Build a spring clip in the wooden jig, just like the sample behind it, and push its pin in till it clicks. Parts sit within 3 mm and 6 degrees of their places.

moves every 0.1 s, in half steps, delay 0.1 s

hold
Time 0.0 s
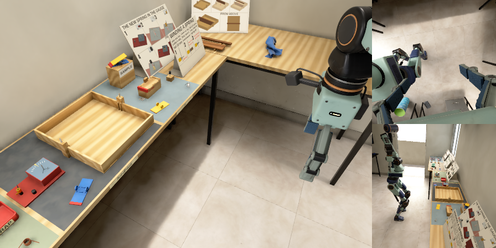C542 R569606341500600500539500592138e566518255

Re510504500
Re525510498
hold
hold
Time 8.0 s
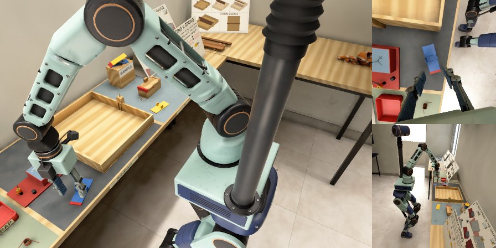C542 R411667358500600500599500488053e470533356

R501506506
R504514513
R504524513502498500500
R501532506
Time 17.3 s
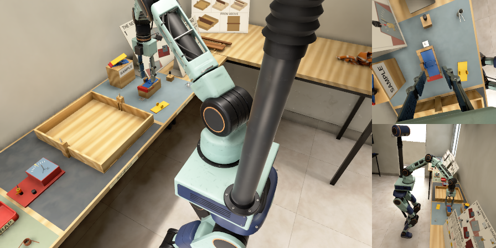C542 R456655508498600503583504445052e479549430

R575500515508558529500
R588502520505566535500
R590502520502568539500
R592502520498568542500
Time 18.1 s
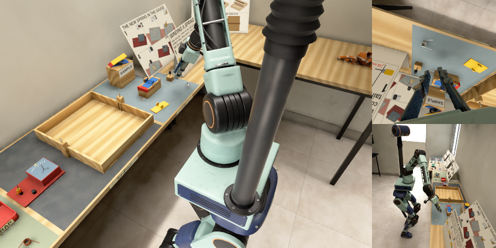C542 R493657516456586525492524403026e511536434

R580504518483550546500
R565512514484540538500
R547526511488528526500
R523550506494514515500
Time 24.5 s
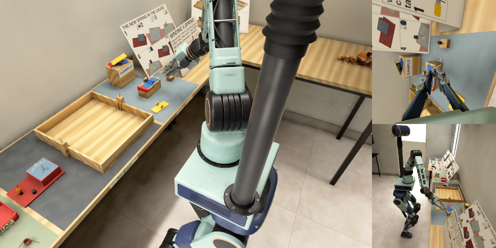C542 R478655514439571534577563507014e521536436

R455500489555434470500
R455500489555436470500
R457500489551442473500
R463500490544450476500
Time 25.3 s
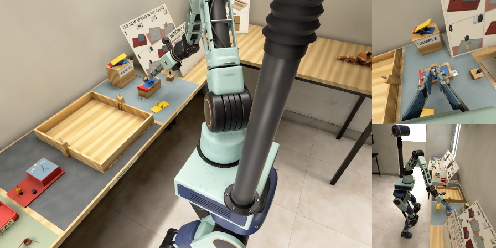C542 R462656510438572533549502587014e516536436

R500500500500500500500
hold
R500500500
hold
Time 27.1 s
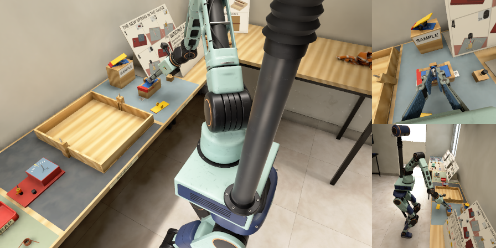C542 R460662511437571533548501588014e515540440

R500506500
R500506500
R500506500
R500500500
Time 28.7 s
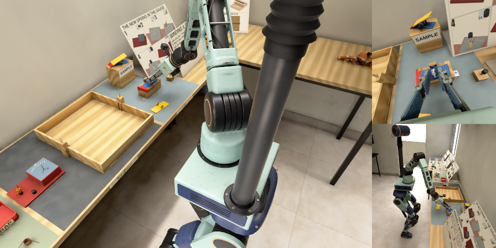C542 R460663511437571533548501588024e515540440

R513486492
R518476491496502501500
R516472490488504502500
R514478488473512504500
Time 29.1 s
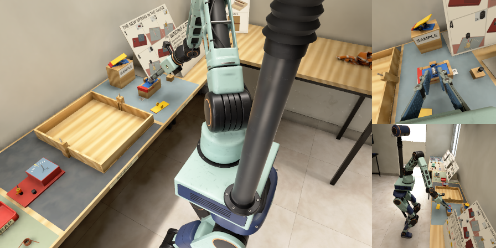C542 R463659510437571532549504587024e516538438

R513486484459520506532
R517494480443528505500e472502498
R520498477430534506500e465514507
R520500475423538502500
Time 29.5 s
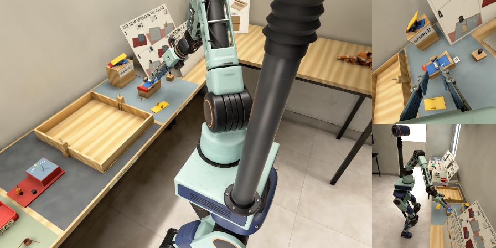C542 R466656506439577517562535570041e514536436

R522502473421540498500
R522506473420542492500
R520512475421542488500
R520522475422542484500
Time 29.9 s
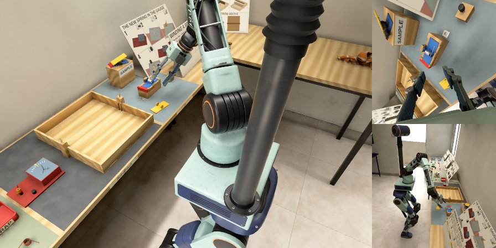C542 R471656500442581488579559518056e508542440

R520530473422542480500
R520538473425542476500
R520546475425540472500
R520544477432534469500
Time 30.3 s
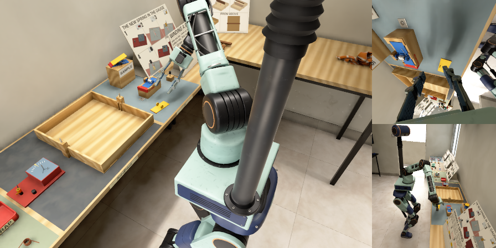C542 R476663494447575461583539461056e505557450

R517536478442528471500
R511524483459520479500
R505516491476512486500
R503508496489506492500
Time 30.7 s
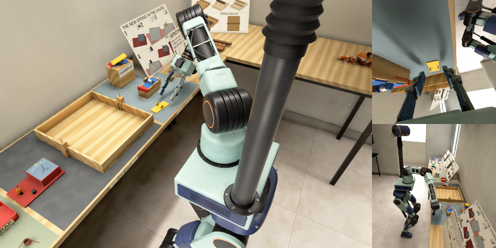C542 R479670490451566443578503437056e504574457

R500502498
hold
hold
hold
R496508499
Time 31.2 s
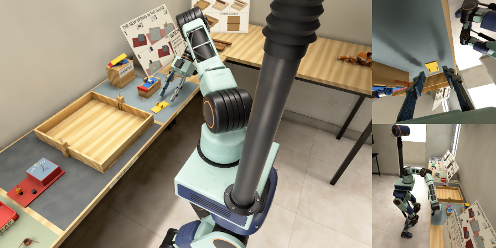C542 R479671490452565441577499436056e504576458

R494516497500502502500
R491522495
R491524493
R493520493e490510500
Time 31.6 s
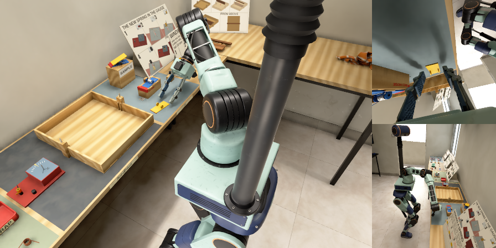C542 R478674489450565442576500435056e504578459

R497514495e492508501
Re498502500
hold
R500502500500500502480
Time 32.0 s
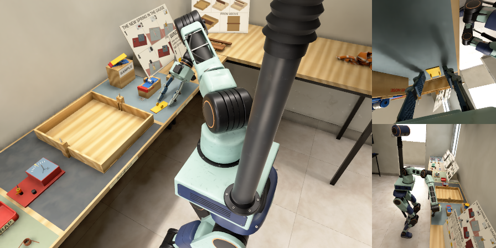C542 R477677488450564442576500435056e503579459

hold
hold
hold
hold
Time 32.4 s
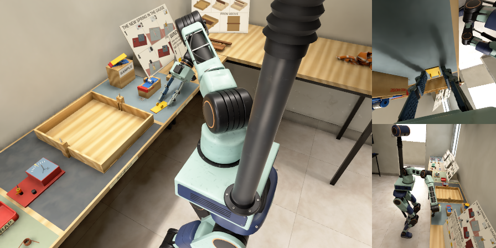C542 R477677488450564441576500435039e503580459

hold
hold
hold
R498484500506498503500
R496464499509494507500
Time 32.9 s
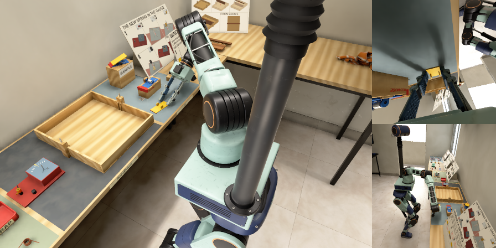C542 R477676488450564442576501435039e503580459

R496434499519484519500
R496418499531472533500
R494428499544462543500
R492454499553456551500e519448481
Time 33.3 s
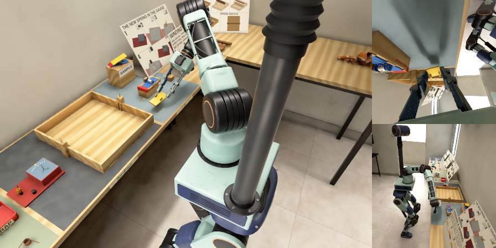C542 R476662488446565446583527451039e505567455

R490480500559452554500
R490494500561450552500
R490498498563450550500
R492500499565452548500
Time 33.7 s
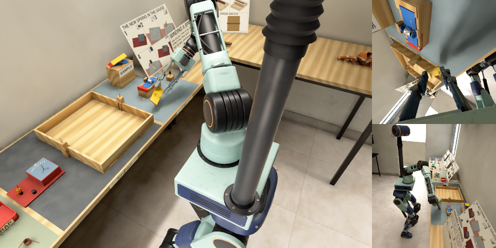C542 R474658488439565454572570503039e510558452

R492500499568454547500
R492500499568454545500
R492500499571452541500
R490502498571454539500
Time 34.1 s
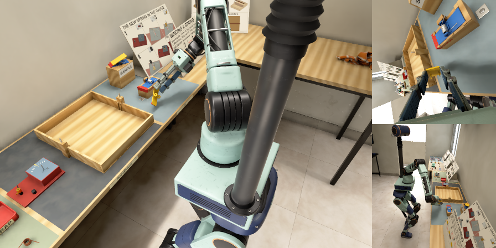C542 R472658487431563464533571562039e518553450

R490500498573454538500e529486494
R492500499573456536500e531490495
R492500499568460531500e533494495
R494502499561466527500e531498499
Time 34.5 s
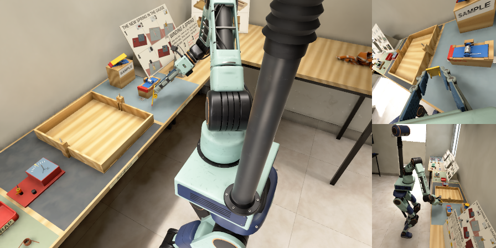C542 R470659487425560473490530595039e525550449

R496508499544476519500
R498518500525486508500
R504520503512492500500
R512518504505498495500
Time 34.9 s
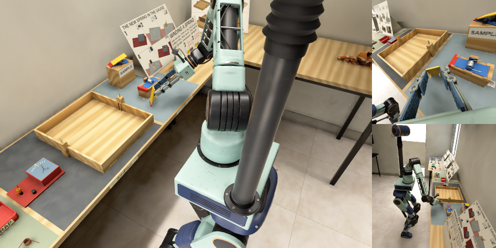C542 R469661487422559477472500596039e530550449

R521514505504500486500
R527514508507500479500
R527516508509500471500
R525516508509502465500
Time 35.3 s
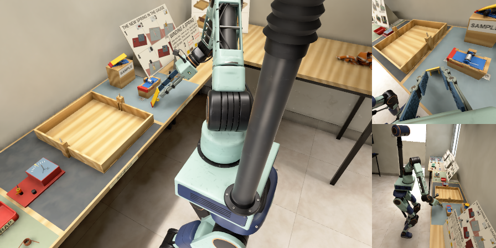C542 R474664488429568480471499596039e528549448

R519516505510502459500
R516516504511500455500
R514516502511500453500
R512516504513500453500
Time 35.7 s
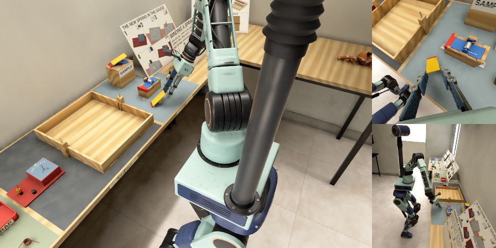C542 R479667489453587486472500596039e518541442

R508516503513500453500
R506514503513500455500
R504510501510500463500
R502508500506500473500
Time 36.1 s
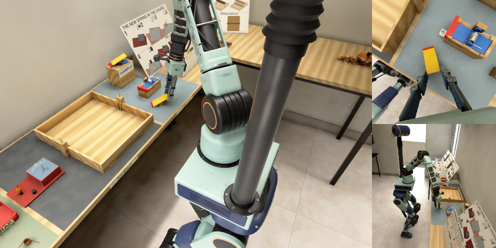C542 R481670490483598495471500596039e502538434

R502506502504500484500
R500502500503500494514
hold
hold
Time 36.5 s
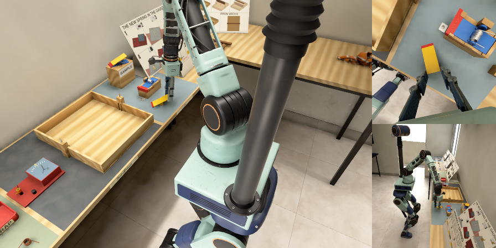C542 R481670490492600498471500596045e494538430

hold
hold
hold
R492504499501500496500
R484508496502500490500
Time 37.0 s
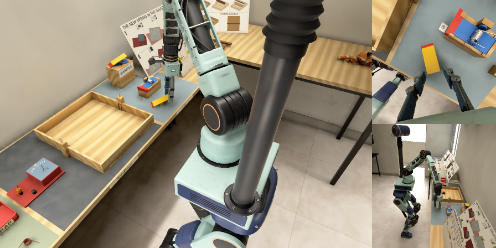C542 R481670490493600498471500596053e494538430

R481510495504498488500
R483508495504498488500
R490504498
hold
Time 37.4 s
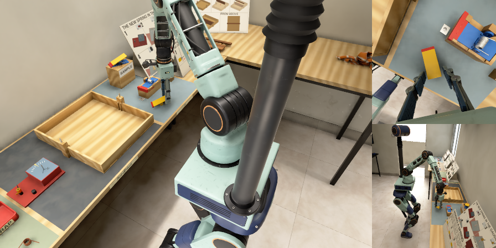C542 R477672489501600500470500596053e487540428

hold
R500500500500500500480
hold
hold
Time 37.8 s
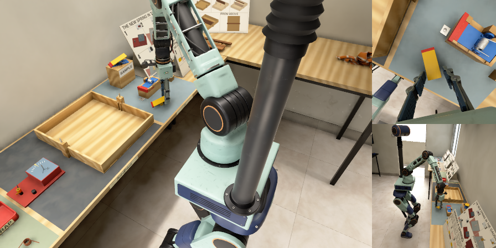C542 R477672489501600500471500596049e487540428

hold
hold
hold
R500500500500500500494
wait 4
R500492500
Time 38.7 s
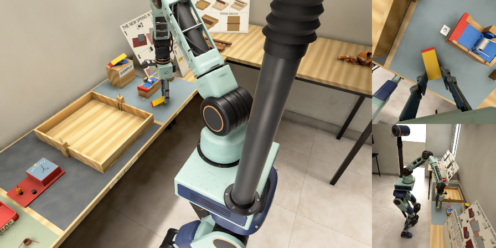C542 R477672489501600500471500596038e487540428

R499480504500496500500
R495462517500482500500
R489448535500466500500
R479438557500446500500
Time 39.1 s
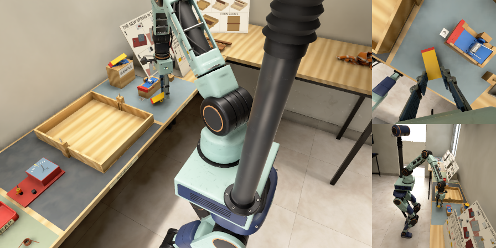C542 R476666492501600500461500592038e488539427

R475436573500432500500e512514524
R476448575500430500500
R478466567500436502500
R485484548500456502500
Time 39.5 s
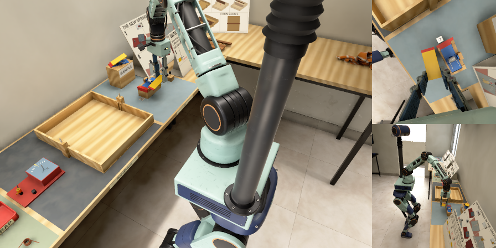C542 R471654507501600500422501563038e491541432

R490496529502474502500
R494500513502486500500
hold
hold
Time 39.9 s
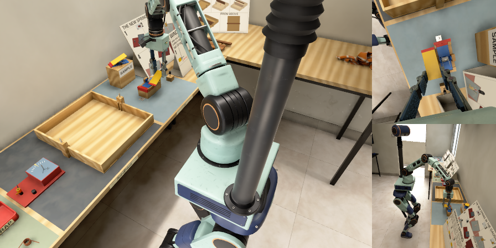C542 R469653513501600500412501547038e492546437

hold
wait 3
R493500505498500498500
R482500511495500491500
R470500522492500485500
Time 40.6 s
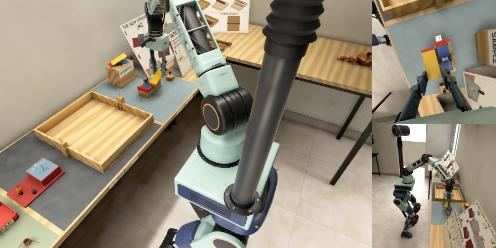C542 R468652513501600500412501547038e492546437

R462500526491502480500
R466502523493502483500
R473502518496500489500
R480502513
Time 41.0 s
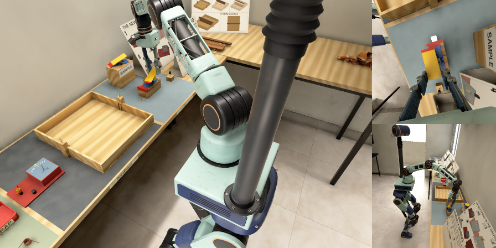C542 R461652518514599493413516548038e484562444

R487504508
R493506505500500500500
R498510502
R500510502
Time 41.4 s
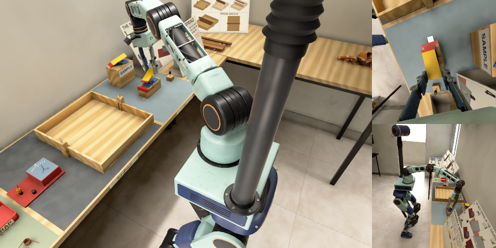C542 R458653520516598493414518547038e482570446

R498508500
R498504500
R498502502502500502500
R502502500505500509500
